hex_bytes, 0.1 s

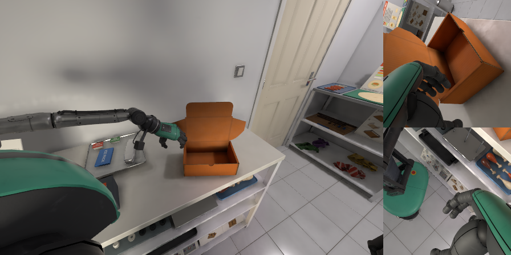R 425 397 45, 6 88 -47, -66 39 64, 60, tips 15 9 124, 24 85 125, 6 85 125, -9 41 66, -22 39 59. L -86 416 464, 0 94 33, -100 2 -6, 54, tips 15 -12 124, 21 -81 125, 4 -82 125, -12 -82 122, -28 -84 110. Base. Head 32 33. Camera 1441, -1 57 83, 100 1 0

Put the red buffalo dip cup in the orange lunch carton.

8008008008008008005F28008008008008008008008008008008008008008008007D98CB7F07BD85272E6D3800800800800800800800800800800800800800800800800800800800800
